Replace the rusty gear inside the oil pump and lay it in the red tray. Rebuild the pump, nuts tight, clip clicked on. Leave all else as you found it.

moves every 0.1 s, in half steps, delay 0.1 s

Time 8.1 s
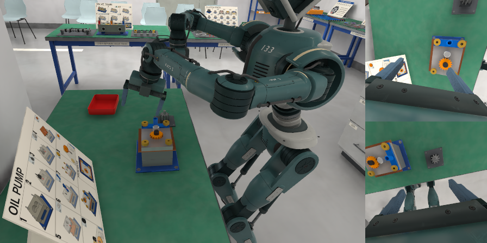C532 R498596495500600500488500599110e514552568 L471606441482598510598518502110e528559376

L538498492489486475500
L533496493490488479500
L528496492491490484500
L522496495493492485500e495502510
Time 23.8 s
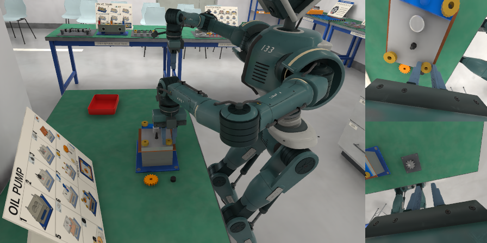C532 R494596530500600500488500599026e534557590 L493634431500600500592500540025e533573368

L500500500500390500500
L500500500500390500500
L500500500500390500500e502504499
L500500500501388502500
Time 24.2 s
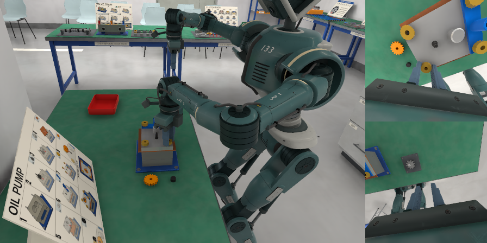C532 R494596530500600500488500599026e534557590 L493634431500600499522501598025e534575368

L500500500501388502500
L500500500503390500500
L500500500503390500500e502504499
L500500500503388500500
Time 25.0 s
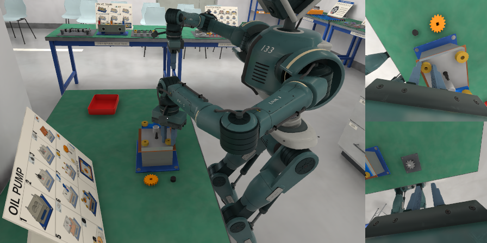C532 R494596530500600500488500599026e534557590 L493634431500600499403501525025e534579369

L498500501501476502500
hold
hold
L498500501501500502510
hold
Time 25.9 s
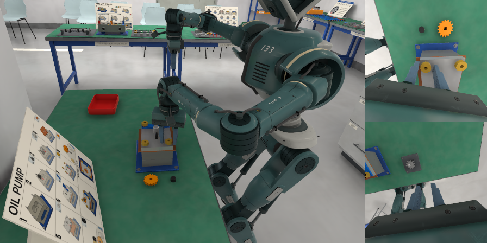C532 R494596530500600500488500599026e534557590 L493634431500600500401500517035e534579368

L500500500498600501500e497488500
L500500500498610501500
L500500500499610498500
L499500498499610498500
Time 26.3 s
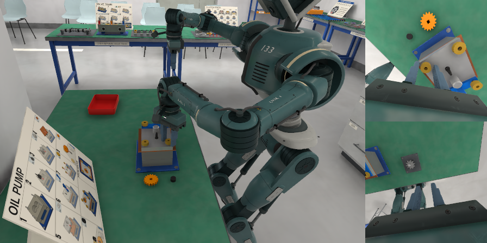C532 R494596530500600500488500599026e534557590 L493634431500600500438500578035e534577368

L500500500500612500500e499486498
L500500500500610500500
L500500500498610501500
L500500500498612501500
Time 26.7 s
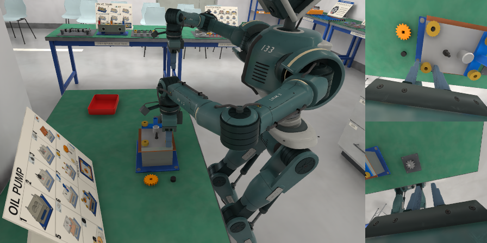C532 R494596530500600500488500599026e534557590 L493634431500600500516500599035e534575368

L500500500500612500500
L500500500500610500500e499486498
L500500500498610501500
L500500500498610501500
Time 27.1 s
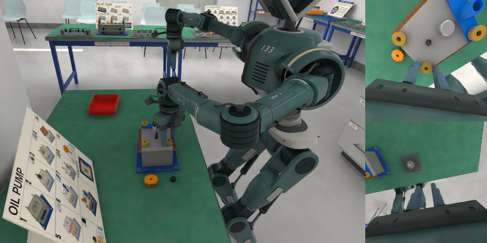C532 R494596530500600500488500599026e534557590 L493634431500600500589500545035e533573368

L500500500499610498500
L500500500499610498500
L500500500500612500500e497490503
L500500500498610501500
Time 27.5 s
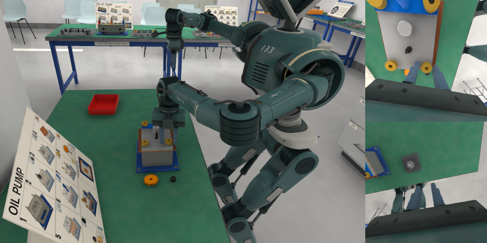C532 R494596530500600500488500599026e534557590 L493634431501600500593499464035e533572368

L500500500498610501500
L500500500500610500500
L500500500500610500500e498492501
L500500500500612500500
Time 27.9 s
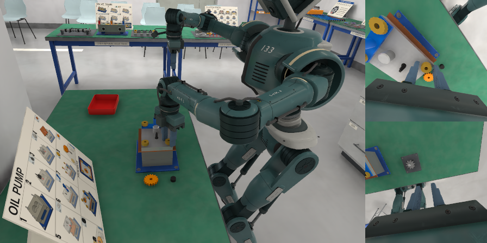C532 R494596530500600500488500599026e534557590 L493634431500600500546500411035e533571368

L500500500500610500500
L500500500500612500500
L500500500500586500500
L500500500500542500500e498494501
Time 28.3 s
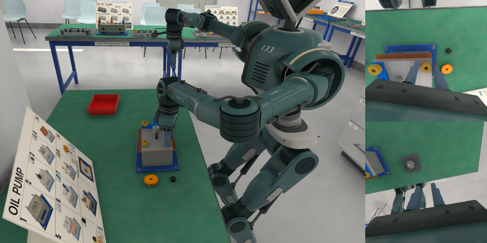C532 R494596530500600500488500599026e534557590 L493634431500600500468500405035e533570368

hold
hold
hold
L500500500500500500465
hold
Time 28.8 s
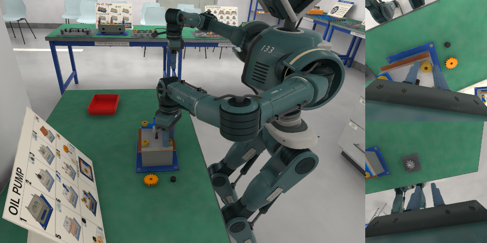C532 R494596530500600500488500599026e534557590 L493634431500600500458500409033e533569368

hold
hold
hold
hold
L500500500500474500500
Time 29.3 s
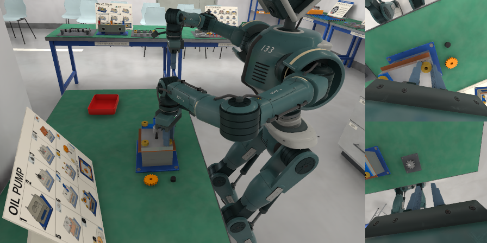C532 R494596530500600500488500599026e534557590 L493634431500600500458500409024e533569368

L500500500500430500500
L500500500500400500500
L500500500500392500500e500500500
L500500500500388500500
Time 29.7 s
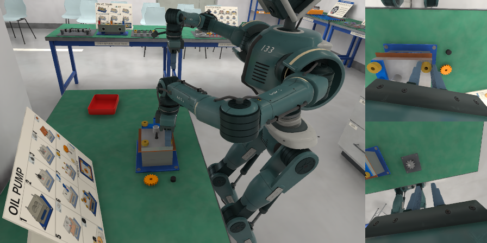C532 R494596530500600500488500599026e534557590 L493634431500600500511500401024e533570368

L500500500500388500500
L500500500500390500500
L500500500501388502500e502502499
L500500500501388502500
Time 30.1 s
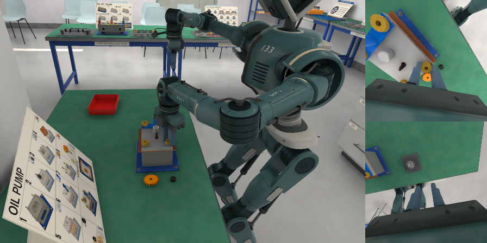C532 R494596530500600500488500599026e534557590 L493634431500600499581500442024e533571368

L498500501501390502500
L498500501501388502500
L498500501501390502500e502506499
L498500501501390502500
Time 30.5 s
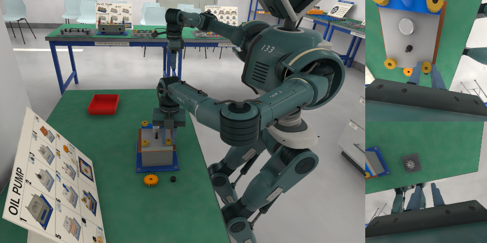C532 R494596529500600500488500599026e534557590 L493634431500600499598500521024e533573368

L498500501501388502500
L498500501501390502500e502502499
L498500501501390502500
L497500500501388502500
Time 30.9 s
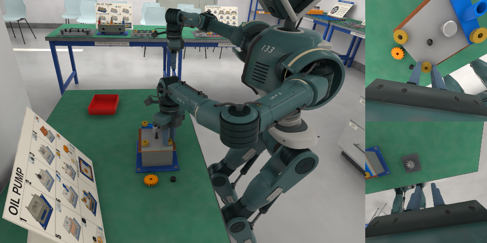C532 R494596530500600500488500599026e534557590 L493634431501600499542500591024e533574368

L497500500501390502500
L497500500501390502500e502506499
L497500500501390502500
L497500500501388502500
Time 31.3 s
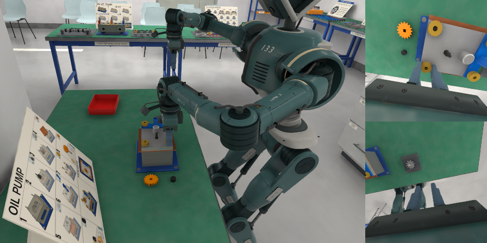C532 R494596530500600500488500599026e534557590 L493634431501600499461501592024e534576368

L497500500501388502500
L497500500501388502500e502504499
L497500500501388502500
L499500498501414502500
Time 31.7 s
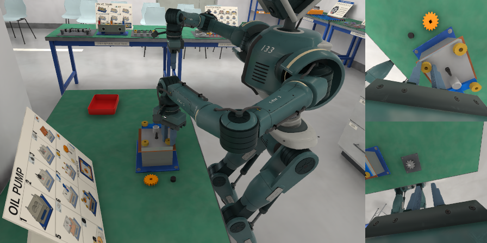C532 R494596530500600500488500599026e534557590 L493634432501600499409501542024e534578369

L499500498501460502500
L499500498501488502500
hold
hold
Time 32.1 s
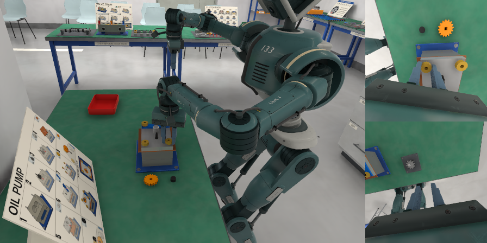C532 R494596530500600500488500599026e534557590 L493634432501600500401501515024e534579368

L499500498498500501510
hold
hold
hold
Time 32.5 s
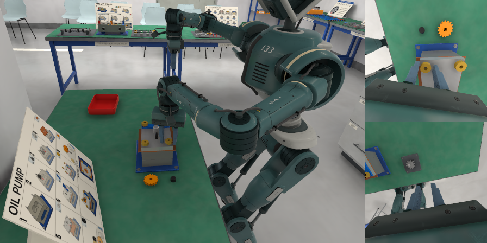C532 R494596530500600500488500599026e534557590 L493634431500600499401500514034e534578369

L500500500500526500500
L500500500500570500500
L500500500500600500500e500488497
L500500500500610500500
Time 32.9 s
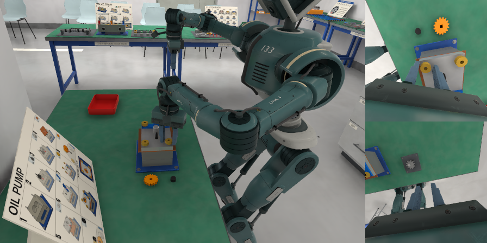C532 R494596530500600500488500599026e534557590 L493634431500600500417500555034e534577368

L500500500500612500500
L500500500500610500500
L500500500500610500500e497486500
L500500500498612501500
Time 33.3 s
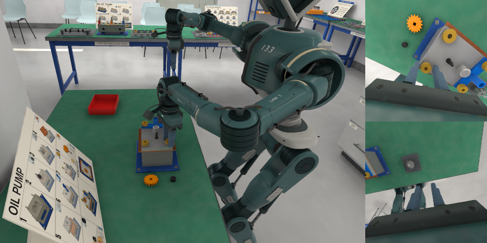C532 R494597530500600500488500599026e534557590 L493634431500600500485500599034e534575368

L500500500498610501500
L500500500499610498500
L500500500499610498500
L500500500500610500500e500488497
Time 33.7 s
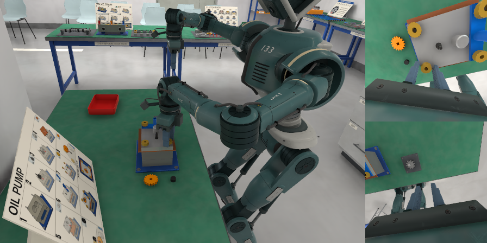C532 R494596530500600500488500599026e534557590 L493634431500600500554500584034e533574368

L500500500500612500500
L500500500498610501500
L500500500498612501500
L500500500500610500500
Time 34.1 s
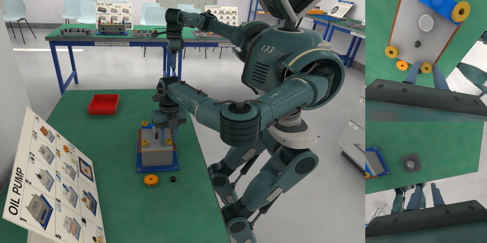C532 R494596530500600500488500599026e534557590 L493634431500600500599500516034e533573368

L500500500500610500500e498492501
L500500500500610500500
L500500500498610501500
L500500500498612501500e497492503
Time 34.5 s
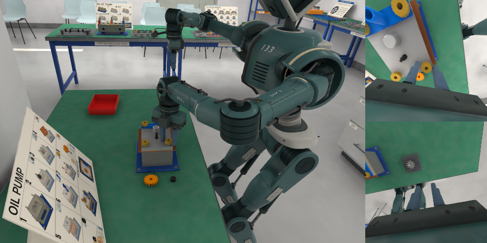C532 R494596530500600500488500599026e534557590 L493634431500600500579500438034e533572368

L500500500500612500500
L500498500500610500500
L500500500500610500500
L500500500498612501500e498492501
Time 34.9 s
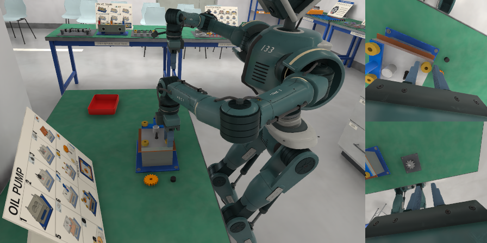C532 R494596530500600500488500599026e534557590 L493634431500600500507500400034e533570368

L500500500498586501500
L500500500500542500500
hold
L500500500
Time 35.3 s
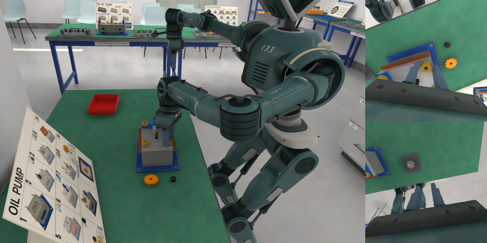C532 R494596530500600500488500599026e534557590 L493634431500600500458500409034e533570368

L500500500500500500500
hold
L500500500
L500500500500500500466
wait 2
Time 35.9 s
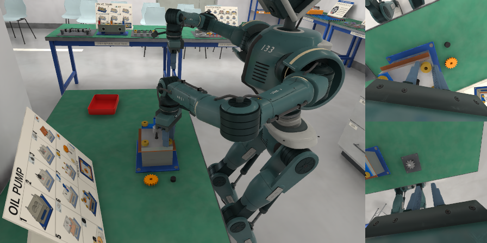C532 R494596530500600500488500599026e534557590 L493634431500600500458500409025e533570368

hold
hold
hold
L500500500500474500500
L500500500500430500500
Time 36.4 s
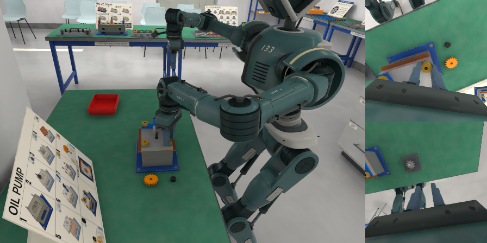C532 R494596530500600500488500599026e534557590 L493634431500600500465500406025e533570368

L500500500500400500500e500502500
L500500500500390500500
L500500500500390500500
L500500500502390499500e500500500
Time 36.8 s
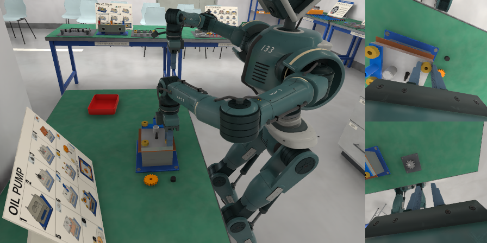C532 R494596530500600500488500599026e534557590 L493634431500600499542499409025e533571368

L500500500503390500500
L500500500501390502500
L500500500501390502500
L498500501501390502500
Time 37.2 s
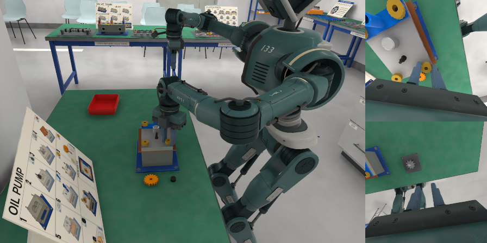C532 R494596530500600500488500599026e534557590 L493634431500600499595500469025e533572368

L498500501501388502500e500500500
L498500501501388502500
L498500501501390502500
L498500501501390502500
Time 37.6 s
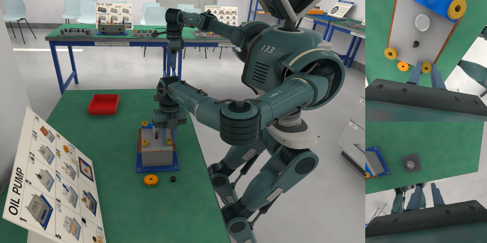C532 R494596530500600500488500599026e534557590 L493634431500600499587500549025e533573368

L498500501501388502500
L498500501501388502500e502504499
L497500500501390502500
L497500500501388502500
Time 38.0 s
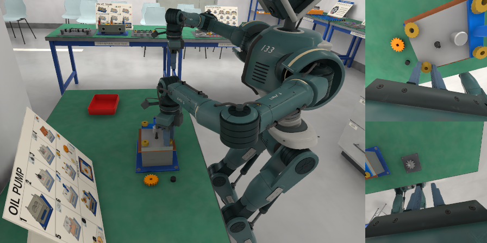C532 R494596530500600500488500599026e534557590 L493634431501600499523501597024e533574368

L497500500501388502500
L497500500501388502500e502504499
L497500500501390502500
L497500500501390502500
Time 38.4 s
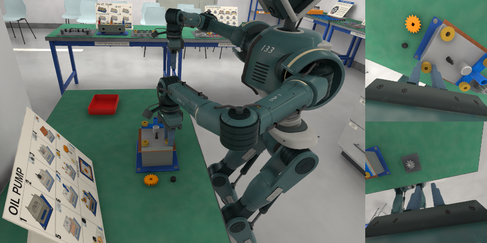C532 R494596530500600500488500599026e534557590 L493634431501600499435501576024e534576368

L497500500501388502500
L497500500501388502500e503504497
L499500498501414502500
L499500498501458502500
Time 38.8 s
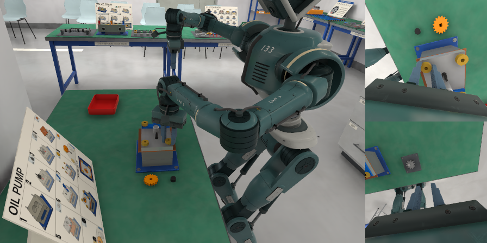C532 R494596530500600500488500599026e534557590 L493634431501600500401501517025e534577369

L499500498500488503500
hold
hold
hold
L499500498500502500510
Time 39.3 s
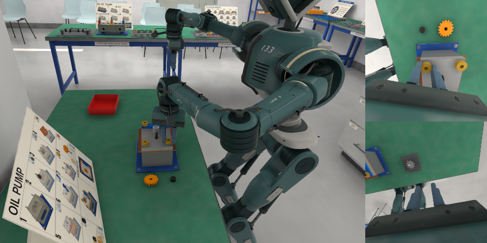C532 R494596530500600500488500599026e534557590 L493634431500600500401500514025e534578368

hold
hold
L500500500500500503500
L500500500498524501500
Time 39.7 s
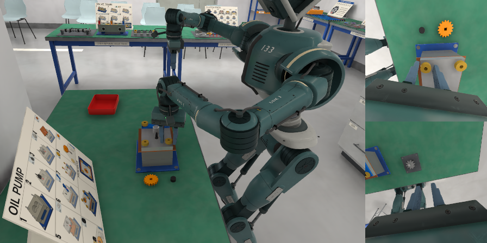C532 R494596530500600500488500599026e534557590 L493634431500600500401500515035e534578368

L500500500500568500500
L501500502500600500500
L500500500500610500500
L500500500500612500500e497486500
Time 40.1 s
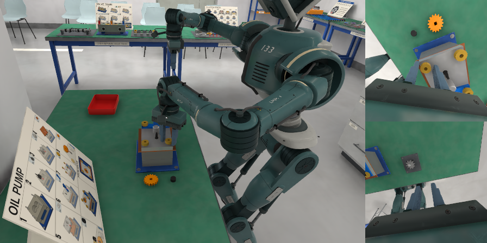C532 R494596530500600500488500599026e534557590 L493634431500600500430500572035e534577368

L500500500498610501500
L500500500498610501500
L500500500499612498500
L500500500499610498500
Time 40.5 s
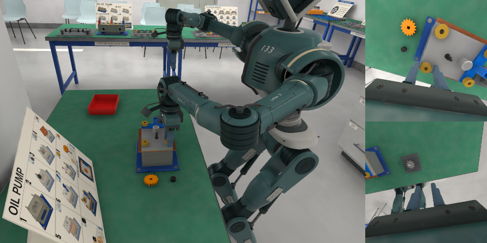C532 R494596530500600500488500599026e534557590 L493634431500600500495500600035e534575368

L500500500500612500500e500488497
L500500500500610500500
L500498500498612501500
L500500500498610501500
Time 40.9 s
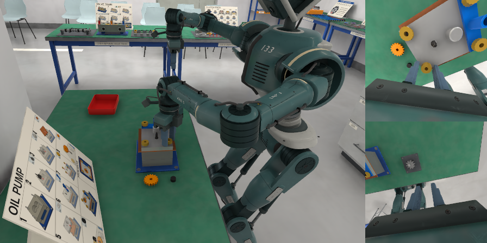C532 R494596530500600500488500599026e534557590 L493634431500600500577500563035e533573368

L500500500500612500500e500488497
L500500500500612500500
L500500500498610501500
L500500500498610501500
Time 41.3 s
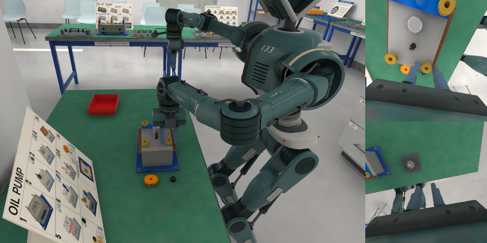C532 R494596530500600500488500599026e534557590 L493634431500600500600500495035e533572368

L500500500500612500500
L500500500500612500500e497488503
L500500500498610501500
L500498500498610501500
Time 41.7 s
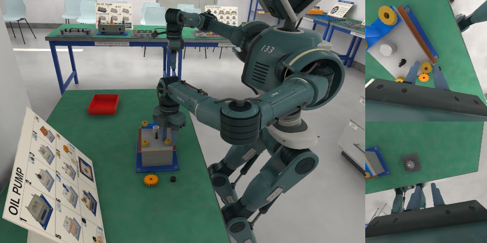C532 R494596530500600500488500599026e534557590 L492634431500600500563500423035e533570368

L500500500499610498500
L500500500500612500500
L500500500500610500500e498492501
L500500500500586500500
